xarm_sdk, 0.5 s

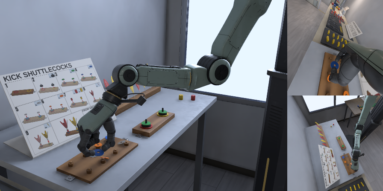R 117 656 892, 0 0 -100, -15 99 0, 13, tips 22 33 129, 24 78 131, 8 52 80, -14 49 72. Base. Camera -632 945 1344, 81 -49 -31, -52 -85 1
arm.set_servo_cartesian([117.1, 655.9, 892.2, 179.8, 0.3, -171.2])
arm.set_gripper_position(97)
arm.move_thumb(22.4, 32.8, 129.1)
arm.move_index(23.7, 77.8, 130.8)
arm.move_middle(8.0, 52.2, 80.4)
arm.move_ring(-13.5, 49.2, 71.7)
base.move(0.0, 0.0, 0.0)

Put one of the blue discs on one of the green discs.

arm.set_servo_cartesian([174.7, 557.0, 906.1, 180.2, 0.1, -171.2])
arm.set_gripper_position(0)
arm.move_thumb(22.2, 35.2, 127.5)
arm.move_index(23.3, 73.9, 128.7)
arm.move_middle(8.0, 53.1, 78.4)
arm.move_ring(-13.6, 50.6, 68.9)
